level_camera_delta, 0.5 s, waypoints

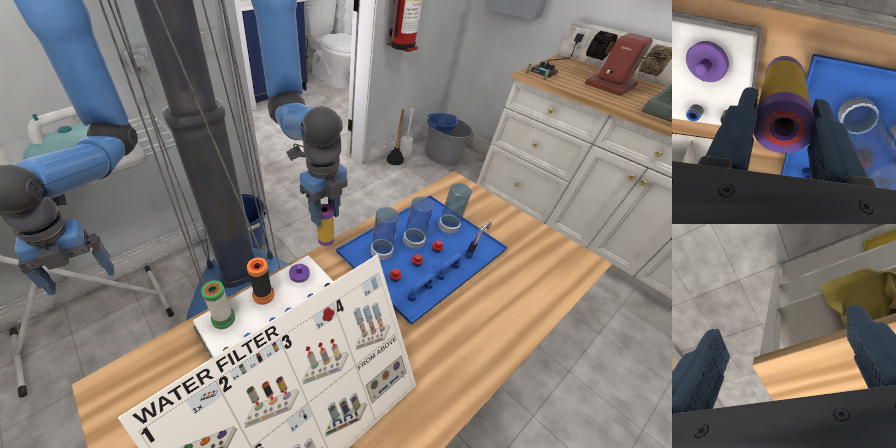R -504 579 436, 0 100 0, 88 0 47, 94. L -16 562 609, 2 100 -3, 79 0 62, 41. Base. Camera 727, 1 70 72, 100 -2 0

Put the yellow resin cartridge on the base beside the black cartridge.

R500500500 L440503429502500502493 B500500500
